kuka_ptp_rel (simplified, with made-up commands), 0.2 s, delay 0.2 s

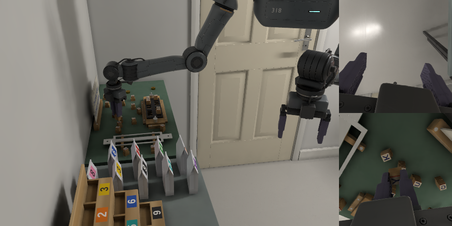R joints 10 20 62 68 10 -90 -56, 260 -716 93, 0 -1 -100, -29 -96 0, 17. L joints 34 -14 -17 78 -3 -115 25, 565 29 291, 0 0 -100, 0 -100 0, 94. Torso joints 670. Base. Camera 1365 -96 773, -83 -27 -48, -30 95 -2

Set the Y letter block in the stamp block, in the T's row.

R: PTP_REL {A1 -3.04, A2 -2.61, A3 -0.41, A4 5.22, A5 10.70, A6 -2.00, A7 12.91}
R: GRIP(8.8)
